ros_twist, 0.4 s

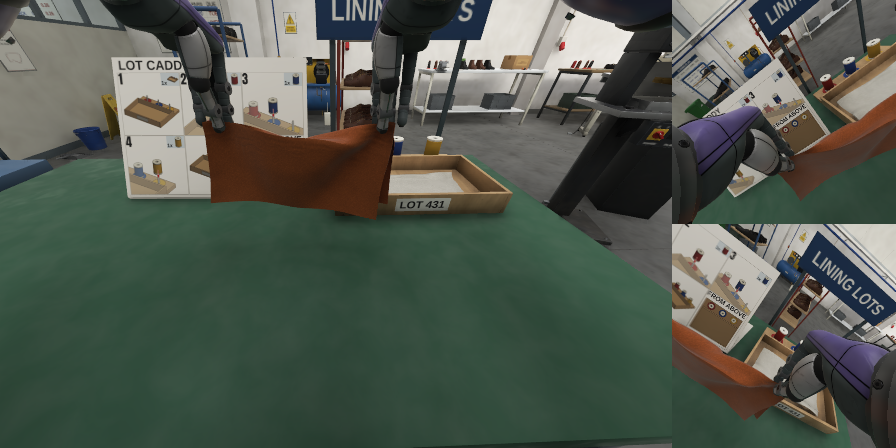R 572 -30 200, 7 1 -100, 100 6 7, 0, tips 16 37 125, 22 50 125, 3 49 126, -13 47 121. L 556 194 200, 8 1 -100, -99 -7 -8, 0, tips 15 -37 126, 23 -52 126, 3 -52 126, -13 -47 122. Base. Camera 234 7 270, 80 6 -60, 8 -100 0

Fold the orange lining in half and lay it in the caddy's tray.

right_twist: {linear: {x: 0.100, y: -0.148, z: 0.020}, angular: {x: 0.00, y: -0.04, z: 0.01}}
right_gripper: {position: 0.000}
right_thumb: {thumb_x: 0.000, thumb_y: 0.000, thumb_z: 0.000}
right_index: {index_x: 0.000, index_y: 0.000, index_z: 0.000}
right_middle: {middle_x: 0.000, middle_y: 0.000, middle_z: 0.000}
right_ring: {ring_x: 0.000, ring_y: 0.000, ring_z: 0.000}
left_twist: {linear: {x: 0.101, y: -0.147, z: 0.020}, angular: {x: 0.01, y: -0.04, z: 0.00}}
left_gripper: {position: 0.000}
left_thumb: {thumb_x: 0.000, thumb_y: 0.000, thumb_z: 0.000}
left_index: {index_x: 0.000, index_y: 0.000, index_z: 0.000}
left_middle: {middle_x: 0.000, middle_y: 0.000, middle_z: 0.000}
left_ring: {ring_x: 0.000, ring_y: 0.000, ring_z: 0.000}
cmd_vel: {linear: {x: 0.000, y: 0.000}, angular: {z: 0.000}}
